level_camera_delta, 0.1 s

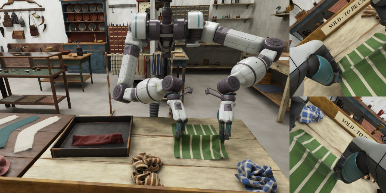R 166 527 838, 0 100 1, 7 1 -100, 0, tips 17 47 154, 26 64 155, 5 63 155. L 371 527 815, 1 100 -1, 21 1 98, 0, tips 18 -49 154, 26 -64 155, 6 -63 155. Base. Camera 1402, -1 36 93, 100 2 0

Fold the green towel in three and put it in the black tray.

R500494502t507528490i503481492m501491496 L500495502t506472489i502519492m501509495 B500500500
